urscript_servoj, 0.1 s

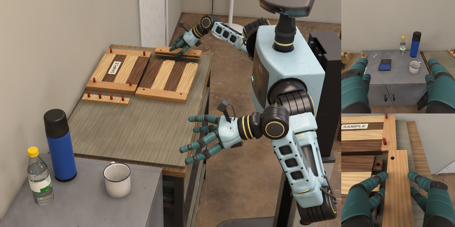R joints -26 36 59 86 65 -61 55, 334 -702 65, 69 -22 -69, -30 -95 0, 37, tips 19 -27 131, 19 26 131, -19 29 131, -19 -29 131. L joints -11 49 67 141 -92 85 -87, 386 373 408, 90 -24 -38, -27 -96 -4, 112, tips 19 66 131, 19 -66 131, -19 -66 131, -19 66 131. Torso joints 751. Base. Camera 507 1335 1222, -6 -80 -60, -100 8 -1
servoj([-0.4459, 0.6252, 1.0271, 1.5044, 1.1427, -1.0640, 0.9650]) # right
rq_move(171) # right
set_thumb([0.019, -0.027, 0.131]) # right
set_index([0.019, 0.026, 0.131]) # right
set_middle([-0.019, 0.029, 0.131]) # right
set_ring([-0.019, -0.029, 0.131]) # right
servoj([-0.1953, 0.8537, 1.1745, 2.4580, -1.6081, 1.4754, -1.5233]) # left
rq_move(0) # left
set_thumb([0.019, 0.066, 0.131]) # left
set_index([0.019, -0.066, 0.131]) # left
set_middle([-0.019, -0.066, 0.131]) # left
set_ring([-0.019, 0.066, 0.131]) # left
set_torso([0.751])
set_base([0.000, 0.000, 0.0000])

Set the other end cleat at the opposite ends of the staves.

servoj([-0.4317, 0.6127, 1.0045, 1.4756, 1.1405, -1.0366, 0.9383]) # right
rq_move(169) # right
set_index([0.019, 0.027, 0.131]) # right
set_middle([-0.019, -0.001, 0.121]) # right
set_ring([-0.019, 0.000, 0.122]) # right
set_base([0.000, 0.000, -0.0005])
